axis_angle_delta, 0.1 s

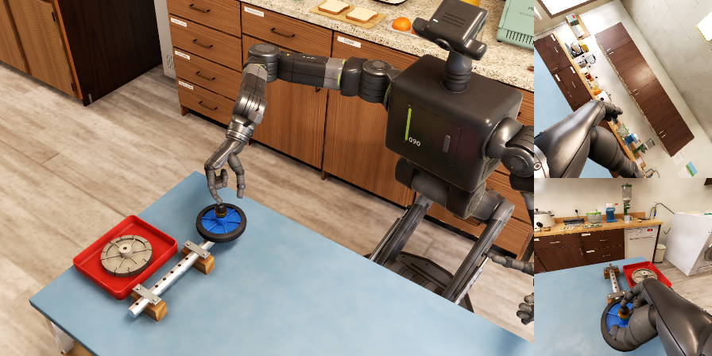R 580 -240 999, 24 56 -79, 92 -39 0, 22, tips 15 21 124, 15 72 126, 6 43 74, -10 40 66, -21 39 60. L 428 379 1100, 72 -63 29, -61 -77 -17, 96, tips 15 12 123, 21 -106 124, 4 -106 125, -13 -107 122, -28 -104 102. Base. Camera 1192 518 1899, -53 -54 -66, -71 70 0

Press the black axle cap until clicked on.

right position: -0.2 0.1 -1.0; rotation: 0.46 0.78 0.42 0.2; gripper: 2.2; thumb: 0.0 0.0 0.0; index: 0.0 0.0 0.0; middle: 0.0 0.0 0.0; ring: 0.0 0.0 0.0; little: 0.0 0.0 0.0
left position: 0.0 0.0 0.0
base: 0.0 0.0 0.0
